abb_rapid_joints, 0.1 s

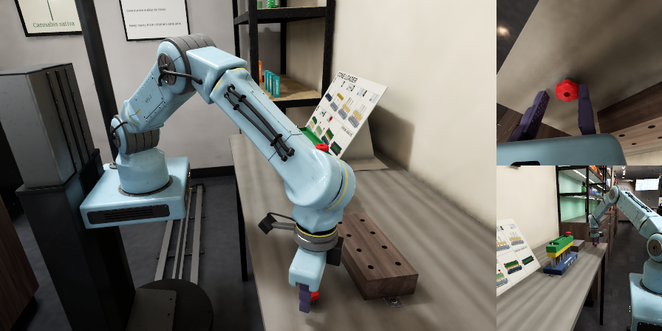R joints 56 54 5 71 -24 64 -36, 438 -515 29, -1 -1 -100, 51 86 -1, 46. Torso joints 510. Base. Camera 295 -897 428, 10 91 -40, 99 -12 -4
MoveAbsJ [56.4,54.4,5.4,71.0,-23.6,64.4,-36.3], vmax, fine, tool0;
g_MoveTo 46.2;
Set_torso [509.6];
Set_base [0.0,0.0,0.0];

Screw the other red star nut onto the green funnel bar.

MoveAbsJ [56.4,54.3,5.3,71.1,-23.5,64.3,-36.2], vmax, fine, tool0;
g_MoveTo 6.2;
Set_base [0.0,0.2,0.0];
